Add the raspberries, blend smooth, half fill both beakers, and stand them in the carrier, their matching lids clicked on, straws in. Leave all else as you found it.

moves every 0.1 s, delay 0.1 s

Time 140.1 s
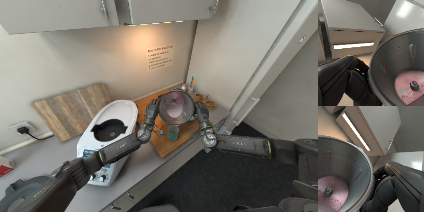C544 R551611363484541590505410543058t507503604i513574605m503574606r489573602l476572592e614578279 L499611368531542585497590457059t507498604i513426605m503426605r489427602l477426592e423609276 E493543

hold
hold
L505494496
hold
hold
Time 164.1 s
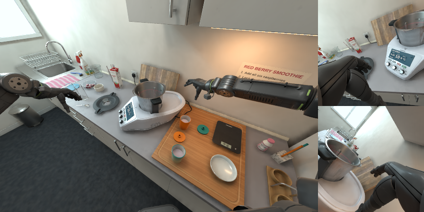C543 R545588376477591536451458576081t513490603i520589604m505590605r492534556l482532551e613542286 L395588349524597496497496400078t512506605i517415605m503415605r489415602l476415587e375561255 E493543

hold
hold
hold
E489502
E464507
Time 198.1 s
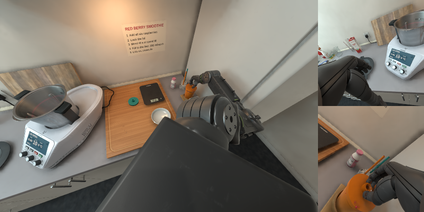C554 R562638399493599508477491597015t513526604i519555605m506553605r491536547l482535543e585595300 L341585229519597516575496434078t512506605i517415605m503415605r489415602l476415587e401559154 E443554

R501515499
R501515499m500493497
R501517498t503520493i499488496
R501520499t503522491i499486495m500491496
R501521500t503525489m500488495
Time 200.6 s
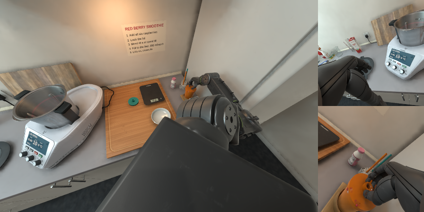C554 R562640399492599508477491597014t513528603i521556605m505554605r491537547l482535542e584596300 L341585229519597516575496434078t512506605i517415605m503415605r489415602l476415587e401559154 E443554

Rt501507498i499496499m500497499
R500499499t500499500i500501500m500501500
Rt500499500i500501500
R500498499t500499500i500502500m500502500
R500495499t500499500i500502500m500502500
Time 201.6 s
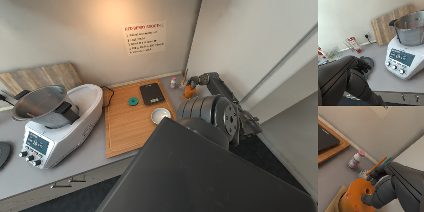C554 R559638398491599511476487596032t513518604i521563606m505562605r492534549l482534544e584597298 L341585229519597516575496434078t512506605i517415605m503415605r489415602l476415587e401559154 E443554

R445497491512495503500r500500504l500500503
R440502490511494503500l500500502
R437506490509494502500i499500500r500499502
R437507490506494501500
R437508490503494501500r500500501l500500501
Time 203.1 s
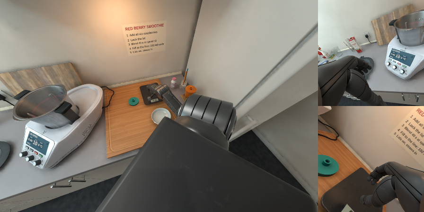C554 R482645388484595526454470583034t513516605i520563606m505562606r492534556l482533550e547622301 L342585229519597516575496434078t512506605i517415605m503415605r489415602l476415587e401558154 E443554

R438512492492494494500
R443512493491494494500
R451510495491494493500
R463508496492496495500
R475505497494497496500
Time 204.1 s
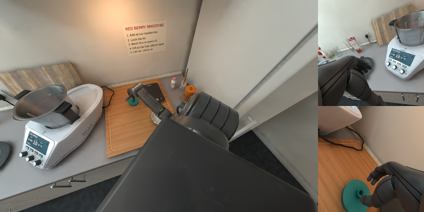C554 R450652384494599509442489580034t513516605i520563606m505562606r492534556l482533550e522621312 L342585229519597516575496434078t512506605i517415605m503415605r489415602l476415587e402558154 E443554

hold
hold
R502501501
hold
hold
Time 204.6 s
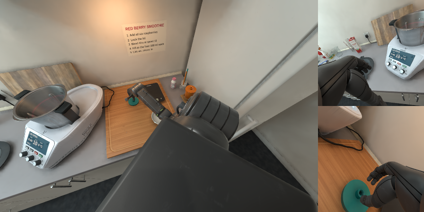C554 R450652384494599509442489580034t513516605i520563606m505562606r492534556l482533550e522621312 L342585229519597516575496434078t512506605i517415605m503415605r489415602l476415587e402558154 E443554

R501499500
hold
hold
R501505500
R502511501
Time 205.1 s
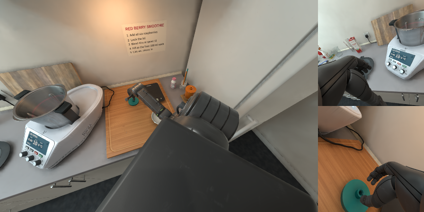C554 R450652384494599509442489580034t513516605i520563606m505562606r492534556l482533550e522621312 L342585229519597516575496434078t512506605i517415605m503415605r489415602l476415587e402558154 E443554

R502516502499501500500
R502518502
R501517501
R501513500t500504500i500496500m501497500
R501508500t500506500i500494500m501495500
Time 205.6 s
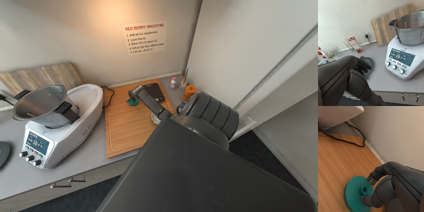C554 R450659385494600508442490581034t513516605i520563606m505562606r492534556l482533550e521621311 L342585229519597516575496434078t512506605i517415605m503415605r489415602l476415587e402558154 E443554

Ri500494500m500494500
Rt500505500i500494500m500494500
Rt500505500i500494500m500494500
Rt500505500m500494500
Rt500502499i500498499m500499499
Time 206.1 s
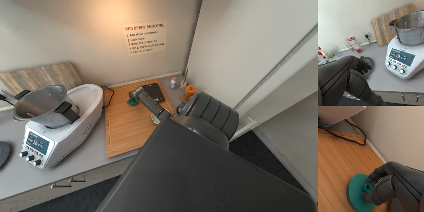C554 R450661385494599508442490581019t513523605i520555606m505555606r492534556l482533550e521621311 L342585229519597516575496434078t512506605i517415605m503415605r489415602l476415587e401558154 E443554

Rt501512496i499493498m500495497r500500499l501500499
Rt502523491i498488496m499490495r500500497l501500498
R502495500501500500500t503530487i498484494m499486493
R504489499t503528488m499487494l500500498
R511482498503502501500r500500498l500500498
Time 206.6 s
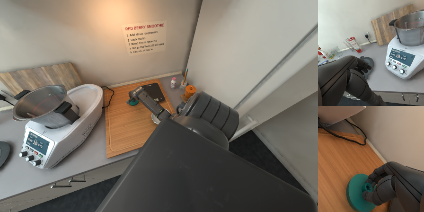C554 R450661385494599508442490581015t513526604i520554606m505552605r492534553l482533548e521621311 L342585229519597516575496434078t512506605i517415605m503415605r489415602l476415587e402558154 E443554

R520477496504504503500r500500498
R532472494507506505500r500500498l501501498
R544471492509508506500
R553473491510510506500i497484494r500500498l500500498
R560477490510511505500
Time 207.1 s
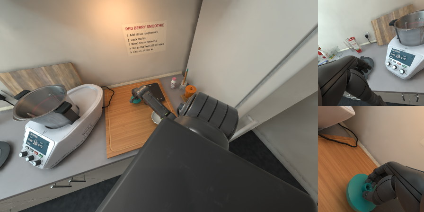C554 R459651383490598516448481583014t513526604i521553605m505552604r492534551l483534546e530623306 L342585229519597516575496434078t512506605i517415605m503415605r489415602l476415587e402558154 E443554

R563481490508512504500
R564485490505512503500r500501498l500501499
R564487490503513502500
R565489490501513500500
R566490490501513500500e541488477
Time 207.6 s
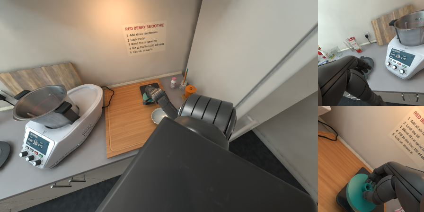C554 R484643380488595528464470588014t513526604i521553605m505552604r492535548l482534544e546624291 L342585229519597516575496434078t512506605i517415605m503415605r489415602l476415587e401558154 E443554

R566490490500513499500e542485479
R566490491500513500500e538484477
R566490491500513500500e537481477
R566490491500513500500m500488495r500501499l500501499e538478478
R565490490500513499500e537476478
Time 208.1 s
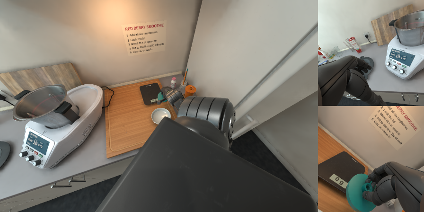C554 R512638376493595530481469593014t513526604i521553605m505552604r492535548l482534544e562618281 L342585229519597516575496434078t512506605i517415605m503415605r489415602l476415587e401558154 E443554

R565490490500513499500e538471479
R565490490500513499500e534471478
R565490491498513500500e528472479
R565490491496513500500e523474480
R565490492493513500500e518478484
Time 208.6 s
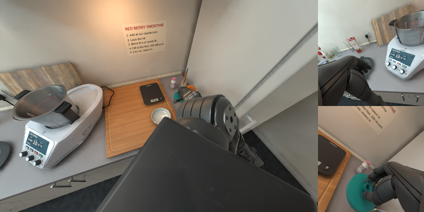C554 R539634372499595530499470595014t513526604i521553605m506552605r492536547l482535543e578606271 L341585229519597516575496434078t512506605i517415605m503415605r489415602l476415587e401559154 E443554

R564491492490512501500e518477490
R559492493488511501500e519477496
R553493494488510501500e515482500
R541495496490508501500e508491502
R529496497493506501500e502498501
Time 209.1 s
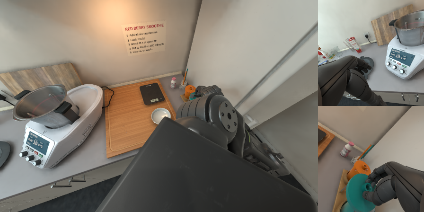C554 R565630368502599517515483597014t513526604i521553605m506552605r492536547l482535543e586597267 L341585229519597516575496434078t512506605i517415605m503415605r489415602l476415587e401559155 E443554

R515498498t505528488r499501500e499501501
hold
hold
hold
R502506499
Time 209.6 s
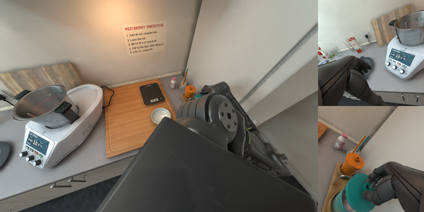C554 R572630367502599510521490597014t514525604i521553605m506552605r491536547l482535543e586596268 L341585229519597516575496434078t512506605i517415605m503415605r489415602l476415587e401559154 E443554

R503513499499500501500
R503521499499500502500t503528488i497483493m499489495
R503526499499500503500
R502525499
R501520500
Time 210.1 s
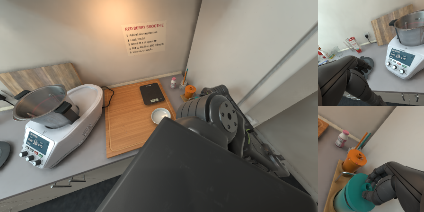C554 R573636367500600509521491597014t514525604i521553605m506552605r491536547l482535543e585598267 L341585229519597516575496434078t512506605i517415605m503415605r489415602l476415587e401559154 E443554

R501517500
R501515499
R501516499
R502518499
R502520500t502527488i496485495m499488494
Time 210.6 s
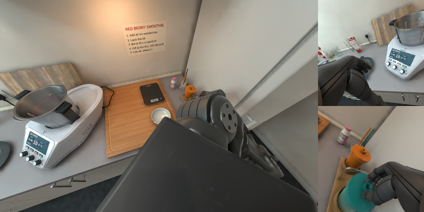C554 R573642367499600510521490597014t514526604i521553605m506552605r491536547l482535543e583600267 L341586230519597516575496434078t512506605i517415605m503415605r489415602l476415587e401559155 E443554

R503522501
R503522502
R503521502
R503515502
R503509502
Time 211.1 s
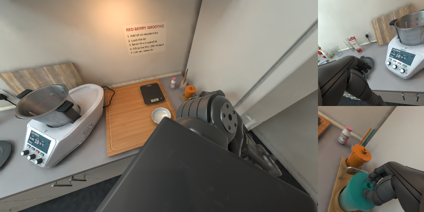C553 R573642369499599511520490597014t514529602i520557606m505555605r491536547l482535543e583601270 L342586231519597516575497434078t512506605i517415605m503415605r489415602l476415587e402559157 E443554

R503501502
R503493502
R502490501
R501489499
R501493498
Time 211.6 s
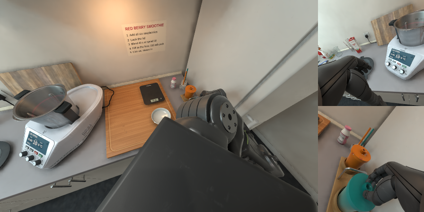C554 R573641367499600509521492597014t513527604i520555606m505553605r491536547l482535543e583600266 L342585230519597516575496433078t512506605i517415605m503415605r489415602l476415587e401558154 E443554

R501498498
hold
hold
R501500500
hold
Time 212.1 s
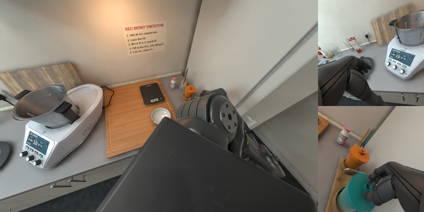C554 R573640367499600509521491597014t513527604i520555606m505553605r491536547l482535543e583600266 L341585229519597516575496434078t512506605i517415605m503415605r489415602l476415587e401559155 E443554

hold
hold
R500501499t503527488
R501503499
R501504499
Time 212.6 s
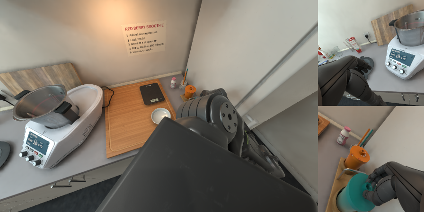C554 R573640367499600509521491597014t513527604i520555606m505553605r491536547l482535543e583600266 L341585229519597516575496434078t512506605i517415605m503415605r489415602l476415587e401559154 E443554

R501504500t502521492i499488496m500490496
Rt500507498i500496499m500497499
Rt500499500i500501500m500501500
R501499499t500499500i499502500
Rt500499500i499502500m500502500
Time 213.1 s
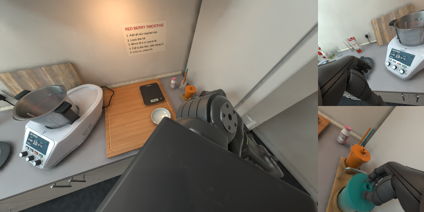C554 R573641367499600509521491597017t514525604i521555606m505554605r491536547l482535543e583600266 L341585229519597516575496434078t512506605i517415605m503415605r489415602l476415587e401559154 E443554

R501495500t500499500i499502500m500502500
R500491502501500500500
R498484509502499500500i500501500
R496479517505497499500
R493476528507495499500r500499501l500499501e497507521
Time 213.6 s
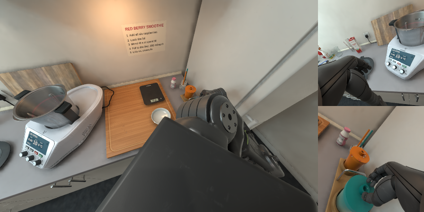C554 R572639368499599510521490597021t513523604i519558606m505556605r491536547l482535543e583600267 L341585229519597516575496434078t512506605i517415605m503415605r489415602l476415587e401559155 E443554

R490475539510493498500t499499500i500499500r500500503e495511528
R487477547511491498500r500499504l500498504e496509536
R486479553511490498500i500499499l500499503
R485481555509489499500r500498504l501499505
R485483557507489499500r500499504
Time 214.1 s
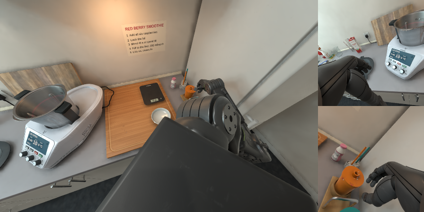C554 R568629384500597523510477597022t513522604i519557606m505556605r491535551l481533546e583602280 L341585229519597516575496434078t512506605i517415605m503415605r489415602l476415587e401559154 E443554

R485484558504489499500r500499503l501500503
R485485558503490499500
R485487559500490499500r500500501l500500501
R485488558498489498500
R486490554495490498500
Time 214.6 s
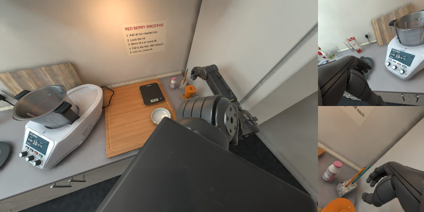C554 R561622409497596528494472596022t513522604i519557605m505556605r491534555l482533550e583596303 L341585229519597516575496434078t512506605i517415605m503415605r489415602l476415587e401559154 E443554

R488492548495491498500
R492494536495494499500
R495495525497496499500
R498496513
hold
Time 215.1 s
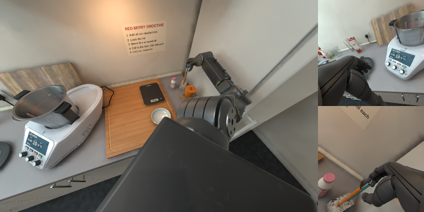C554 R556620428496598520482479596022t513522604i519557605m505556605r491534555l482533550e578585324 L341585229519597516575496434078t512506605i517415605m503415605r489415602l476415587e401558154 E443554

hold
hold
hold
hold
hold
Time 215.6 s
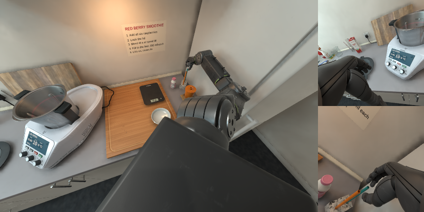C554 R556619430496598520482479596022t513522604i519557605m505556605r491534555l482533550e577584326 L341585229519597516575496434078t512506605i517415605m503415605r489415602l476415587e401558154 E443554

hold
R500499497
hold
hold
hold
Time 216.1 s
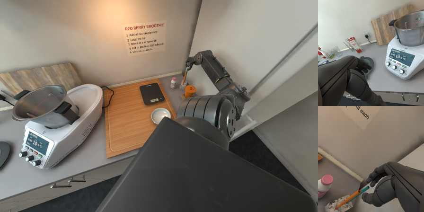C554 R556619429496598520482479596022t513522604i519557605m505556605r491534555l482533550e577584325 L341585229519597516575496434078t512506605i517415605m503415605r489415602l476415587e401558154 E443554

R500499499
hold
hold
R500508502500496500500
R500517504500492500500
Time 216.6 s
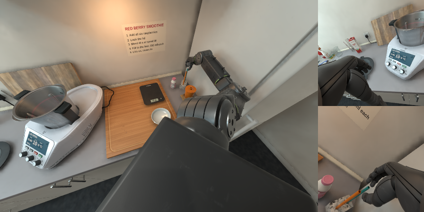C554 R556619429496598520482479596022t513522604i519557605m505556605r491534555l482533550e577584325 L341585229519597516575496434078t512506605i517415605m503415605r489415602l476415587e401558154 E443554

R500527506500490500500
R501531507500491500500
R501528505500494500500
R501521501t500502500i500498500m500497500
R500512499t500504500i500496500m500495500
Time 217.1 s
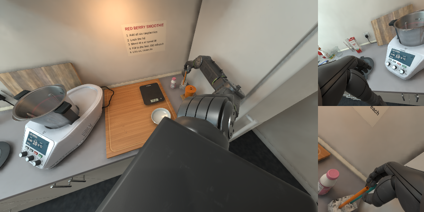C554 R555629432494598519471480593022t513522604i519557605m505556605r491534555l482533550e574585329 L341585229519597516575496434078t512506605i517415605m503415605r489415602l476415587e401558154 E443554

Rm500495500
Rt500503500i500496500m500495500
Rt500503500i500496500m500495500
Rt500503500i500496500m500495500
Rt500503500i500496500m500495500
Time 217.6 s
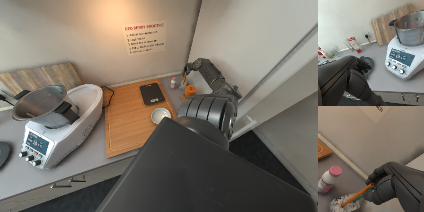C554 R555633432494598519470480593011t513527604i520552605m505549605r491534555l482533550e572586329 L341585229519597516575496434078t512506605i517415605m503415605r489415602l476415587e401558154 E443554

Rt500503500i500496500m500495500
Rt500503500i500496500m500496500
R501494499t500504500i500495500
R501487498t500501500i500499500
R501475497t500505498i500498499m500497498r500500499l500500499
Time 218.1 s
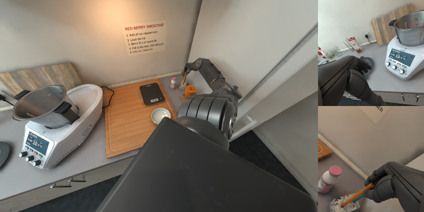C554 R555632432494598519470480593003t513530605i520547606m505543606r491534555l482533550e573586329 L342585229519597516575496434078t512506605i517415605m503415605r489415602l476415587e401558154 E443554

R501465494t501510496i499496498m499495497r500500497l501500498e513488495
R503454487500501500500t501512496i499495498m499495497e518487490
R504448480i498494497l501500498e520490484
R505445469500503500500t502509497i498492497m500498500r500500498l501500498e522495477
R507447461500503500500t502508497m500497498r500500498e522499472
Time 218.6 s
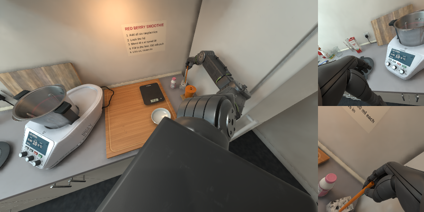C554 R556618429494598519471480593000t512533603i520547605m504540604r491534553l482533548e578582325 L342585229519597516575496434078t512506605i517415605m503415605r489415602l476415587e401558154 E443554

R508453457500504500500m500497498r500500498l500500498e520502470
R508460459500503500500m500497498r500500498l500500498e516503472
R507471467500503500500e512502478
R505481476r500501498l500500498
R503491486
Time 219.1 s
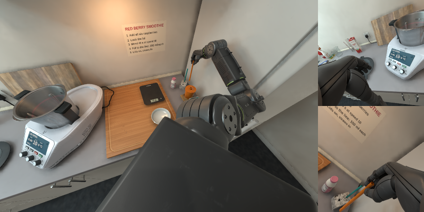C554 R558599413495598520475479595000t512532604i520547605m505539603r492534550l482533545e586583314 L341585229519597516575496434078t512506605i517415605m503415605r489415602l476415587e401559154 E443554

hold
Rt502505499i499494498m500499500r500501499l500501499
hold
Rr500501499
R501499498t502507498m500498499l500501500
